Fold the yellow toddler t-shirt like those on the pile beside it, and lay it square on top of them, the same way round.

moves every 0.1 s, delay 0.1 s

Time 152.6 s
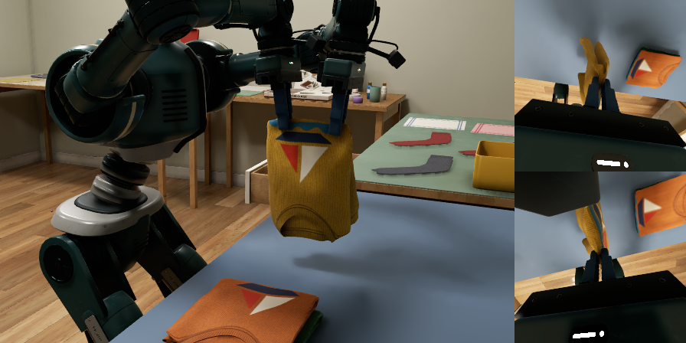C515 R512549514513598486460492409006e466497459 L535550504490599497461493408008e534517578

B500459500
B500459500
B500459500
B500459500
B500460500
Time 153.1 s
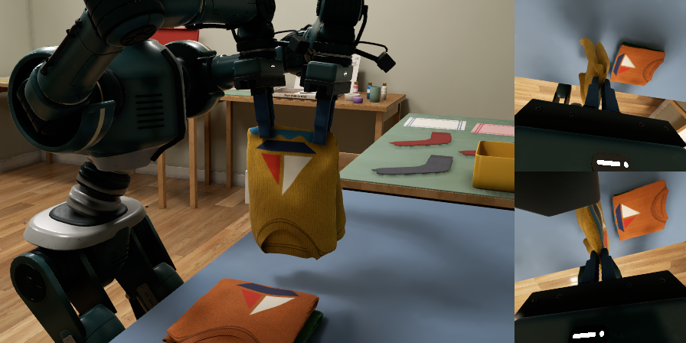C515 R503549494514598486460492409006e457497439 L526550484490599497461493408008e525517558

R500500500 B499460500
B499461500
B500462500
B500464500
B500465501
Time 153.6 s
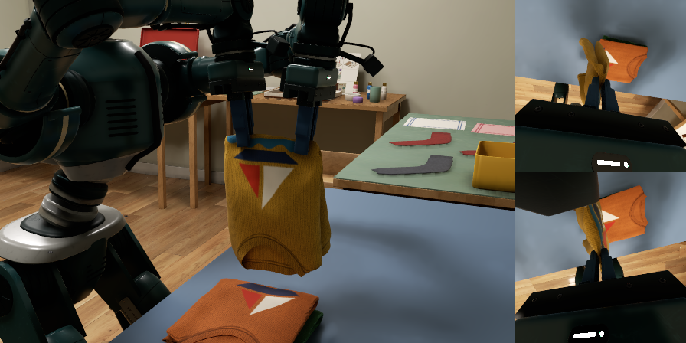C515 R495549475514598486460492409006e448497420 L517550465490599497461493408008e516517539

B500466500
B500468500
B500470500
B500472500
B499474500
